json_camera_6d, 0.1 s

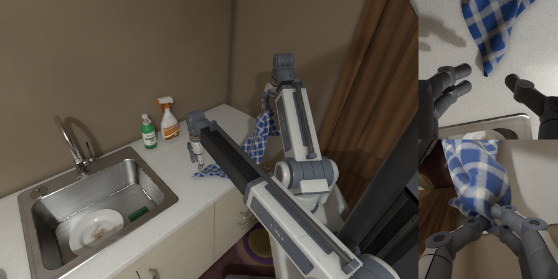R 282 -135 1004, -1 67 74, -66 -56 50, 0, tips 0 -6 145, 12 6 148, -12 3 146. L -55 112 995, 0 80 60, 40 55 -73, 40, tips 0 29 145, 12 -28 146, -12 -28 146. Camera 1675, -1 -80 -60
{"right": {"position": [0.282, -0.135, 1.004], "rotation": [-0.751, 0.483, -0.450, -0.660, -0.563, 0.498], "gripper": 0.000, "thumb": [0.000, -0.006, 0.145], "index": [0.012, 0.006, 0.148], "middle": [-0.012, 0.003, 0.146]}, "left": {"position": [-0.055, 0.112, 0.995], "rotation": [0.917, -0.243, 0.315, 0.398, 0.554, -0.731], "gripper": 0.040, "thumb": [0.000, 0.029, 0.145], "index": [0.012, -0.028, 0.146], "middle": [-0.012, -0.028, 0.146]}}

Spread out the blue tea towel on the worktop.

{"right": {"position": [0.282, -0.135, 1.004], "rotation": [-0.751, 0.484, -0.449, -0.660, -0.563, 0.498], "gripper": 0.000, "thumb": [0.000, 0.027, 0.123], "index": [0.012, -0.024, 0.130], "middle": [-0.012, -0.022, 0.131]}, "left": {"position": [-0.054, 0.114, 0.996], "rotation": [0.919, -0.241, 0.312, 0.394, 0.554, -0.733], "gripper": 0.041, "thumb": [0.000, 0.029, 0.145], "index": [0.012, -0.028, 0.146], "middle": [-0.012, -0.028, 0.146]}}
